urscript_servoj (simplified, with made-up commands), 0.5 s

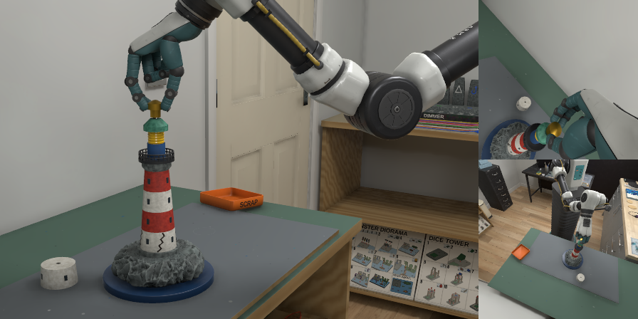R joints 53 2 79 -17 -99 22, 624 -294 1149, 0 0 -100, 86 -51 0, 17, tips 17 30 124, 24 62 125, 6 62 125, -10 40 61, -21 39 55. Torso joints 432. Base. Camera 764 617 1268, -28 -93 -22, -96 29 1
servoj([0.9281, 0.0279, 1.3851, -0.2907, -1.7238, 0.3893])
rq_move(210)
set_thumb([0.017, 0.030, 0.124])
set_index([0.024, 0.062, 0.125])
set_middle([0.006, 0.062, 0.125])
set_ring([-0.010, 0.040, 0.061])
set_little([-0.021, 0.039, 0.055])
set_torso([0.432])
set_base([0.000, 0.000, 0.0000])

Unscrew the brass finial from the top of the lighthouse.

servoj([1.0114, 0.2879, 1.2993, 0.6240, -1.7836, -0.5113])
rq_move(249)
set_thumb([0.015, 0.050, 0.117])
set_index([0.022, 0.051, 0.121])
set_middle([0.006, 0.053, 0.121])
set_ring([-0.010, 0.041, 0.056])
set_little([-0.021, 0.041, 0.051])
set_base([0.000, 0.000, 0.0003])
